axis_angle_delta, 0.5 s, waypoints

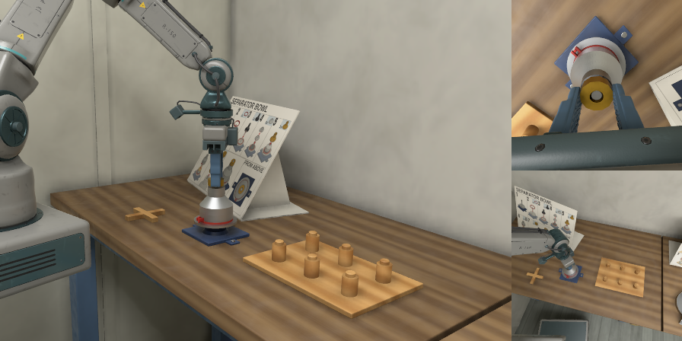R 496 -115 929, 1 -1 -100, 80 61 0, 34. Base. Camera -318 -883 1201, 76 61 -22, 63 -77 3

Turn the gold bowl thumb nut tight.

position: -0.2 0.3 0.0; rotation: 0.02 0.00 -1.00 63.3; gripper: 2.6
base: 0.0 0.0 0.0
